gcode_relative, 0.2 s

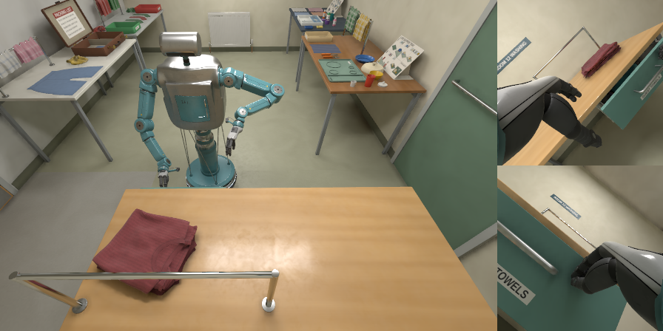R 587 -136 719, 85 18 -50, 49 11 87, 0, tips 15 40 124, 21 49 125, 5 47 123. L 444 262 915, 37 -9 -93, -90 22 -38, 88, tips 15 5 124, 21 -99 126, 4 -98 126. Base. Camera 1414 387 1793, -70 -2 -72, -2 100 -1

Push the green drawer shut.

T2 G91 G1 X0.0 Y0.0 Z0.0 A0.0 B0.0 C0.0 S87.9
